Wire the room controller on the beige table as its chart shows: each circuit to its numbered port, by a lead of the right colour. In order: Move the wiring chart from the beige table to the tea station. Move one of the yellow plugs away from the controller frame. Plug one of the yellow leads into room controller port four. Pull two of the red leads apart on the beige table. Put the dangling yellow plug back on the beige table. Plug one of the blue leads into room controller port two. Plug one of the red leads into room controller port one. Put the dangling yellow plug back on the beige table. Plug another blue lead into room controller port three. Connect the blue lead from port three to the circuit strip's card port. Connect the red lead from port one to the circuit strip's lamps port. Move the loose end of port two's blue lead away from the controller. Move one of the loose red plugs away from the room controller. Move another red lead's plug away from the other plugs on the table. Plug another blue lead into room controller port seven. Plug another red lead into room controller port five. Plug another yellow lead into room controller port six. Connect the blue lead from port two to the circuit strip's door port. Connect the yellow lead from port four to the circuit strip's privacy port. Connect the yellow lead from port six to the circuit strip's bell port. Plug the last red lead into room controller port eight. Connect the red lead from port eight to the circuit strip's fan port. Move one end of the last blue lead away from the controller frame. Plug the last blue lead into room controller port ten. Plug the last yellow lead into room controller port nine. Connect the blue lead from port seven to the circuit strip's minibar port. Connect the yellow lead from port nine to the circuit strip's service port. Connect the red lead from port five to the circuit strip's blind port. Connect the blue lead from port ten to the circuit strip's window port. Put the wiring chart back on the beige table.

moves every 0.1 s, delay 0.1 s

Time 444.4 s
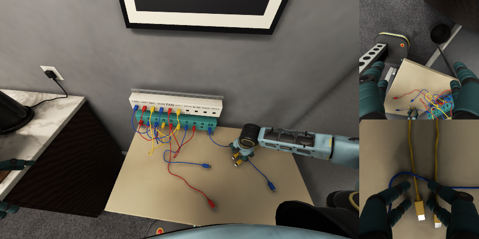C551 R578663326517598513554501416028t519478631i519522631m481521630r481478631e616570274 L381608272525596509467500595112t519566631i519434631m481434631r481566631e379546193

Rm500502501
hold
hold
Rt500504500i500496500m500497501r500504500
hold
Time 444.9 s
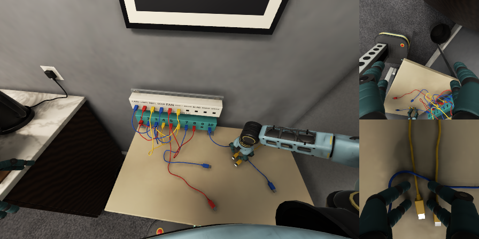C551 R577663326516598511555501416028t519478631i519522631m481521631r481478631e616570274 L381608272525596509467500595112t519566631i519434631m481434631r481566631e379546193

R501502499t500504500i500496500m500496500r500504500
Rt500504500i500496500m500495500r500504500
R501502500t500504500i500496500m500495500r500504500
Rt500504500i500496500r500504500
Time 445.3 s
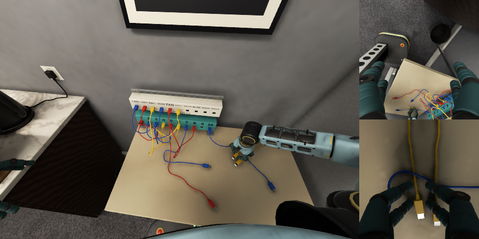C551 R578663326516598511555500416017t519484631i519517631m481519631r481483631e616570274 L381608273525596509467500595112t519566631i519434631m481434631r481566631e379546193

Rt500504500i500496500m500495500r500504500
Rt500504500i500496500m500495500r500504500
Rt500504500i500496500m500494500r500504500
Rt500504500i500496500m500499499r500500501
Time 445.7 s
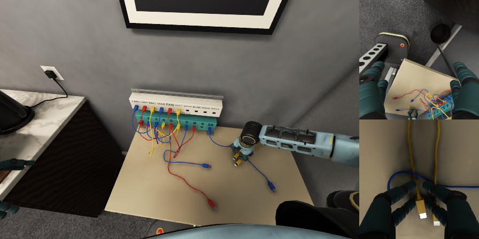C551 R578663326516598511555500416008t519489631i519512631m481518632r481487631e616570274 L381608273525596509467500595112t519566631i519434631m481434631r481566631e380546193

Rt500504500i500496500m500499499r500499500
Rt500504500i500496500
Rt500504500i500496500m500499500r500499500
Rt500500499i500499500m500499500r500501500
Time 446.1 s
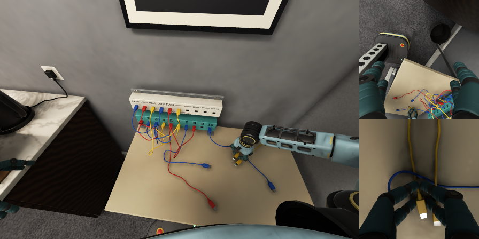C551 R578663326516598511555500416000t519494631i519508631m481519631r481487631e616570274 L381608272525596509467500595112t519566631i519434631m481434631r481566631e380546193

Rt500506497i500490495m500488496r500511496
Rt500507496i500488493m500486495r500514494
Rt500510495i500484491m500482493r500517492
Rt500504498i500494497m500492498r500507497
